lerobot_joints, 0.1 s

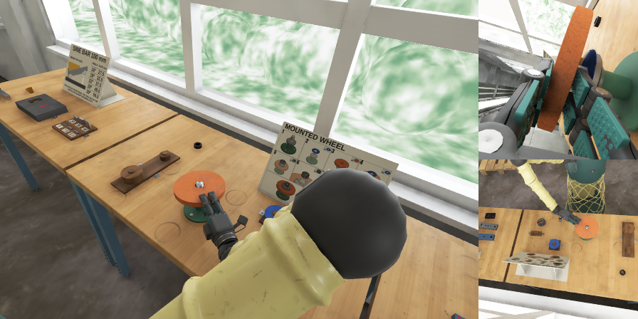R joints 141 36 -1 131 -70 67 85, 680 -208 122, 71 70 4, 3 3 -100, 23. Torso joints 569. Base. Camera 147 -471 760, 75 23 -61, 34 -94 5
{"j1.pos": 141.0, "j2.pos": 36.1, "j3.pos": -1.4, "j4.pos": 130.7, "j5.pos": -69.9, "j6.pos": 66.5, "j7.pos": 84.7, "grip.pos": 21, "t1.pos": 569.3, "forward.pos": 0.0, "left.pos": 0.0, "turn_left.pos": 0.0}

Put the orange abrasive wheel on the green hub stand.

{"j1.pos": 139.4, "j2.pos": 36.6, "j3.pos": -0.9, "j4.pos": 130.4, "j5.pos": -70.2, "j6.pos": 67.7, "j7.pos": 83.6, "grip.pos": 0, "t1.pos": 569.4, "forward.pos": 0.0, "left.pos": 0.0, "turn_left.pos": 0.0}
